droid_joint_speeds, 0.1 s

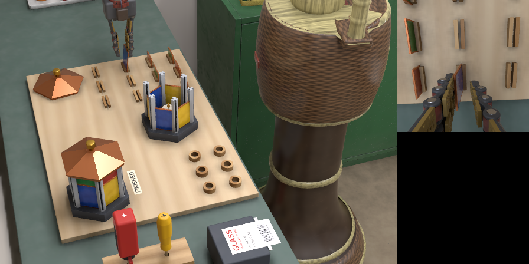R joints 7 29 35 85 0 31 -109, 611 -72 991, 0 0 -100, 98 20 0, 22. Torso joints 414. Base. Camera 564 1667 2111, -8 -76 -65, -99 11 0

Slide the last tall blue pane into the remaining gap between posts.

[0.00, 0.00, 0.00, 0.00, 0.00, -0.01, 0.00, 1.00, 0.000, 0.000, 0.000, 0.00]
